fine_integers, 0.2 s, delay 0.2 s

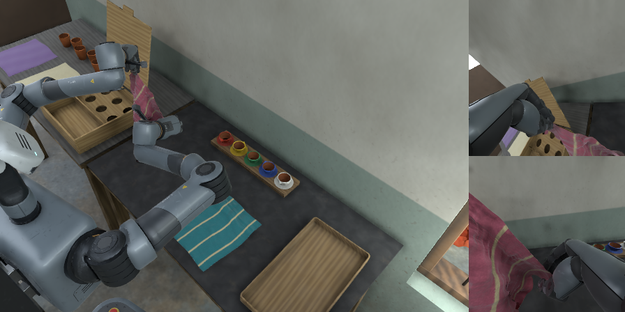R 640 114 972, 35 58 -73, 85 -52 -1, 17, tips 17 32 122, 25 64 124, 6 68 124, -14 64 121. L 635 207 1187, 25 16 -95, -81 -50 -30, 0, tips 14 -41 124, 24 -47 124, 6 -48 125, -13 -47 121. Base. Camera -127 -663 1945, 58 36 -73, 53 -85 0
63991,11399,97157,-22962,-12776,-8880,1696,1717,3235,12195,2508,6395,12367,560,6769,12362,-1413,6438,12113,63491,20659,118738,-25039,13936,-2026,0,1441,-4056,12380,2350,-4744,12393,560,-4777,12470,-1259,-4739,12099,0,0,0

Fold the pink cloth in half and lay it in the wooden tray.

64003,11390,97158,-22963,-12775,-8880,1081,1704,3323,12348,2495,5834,12445,560,6047,12448,-1382,5499,12118,63494,20661,118742,-25047,13923,-2026,0,2001,-6419,11398,2285,-3645,11865,560,-4048,12103,-1304,-4729,12100,1,0,-1
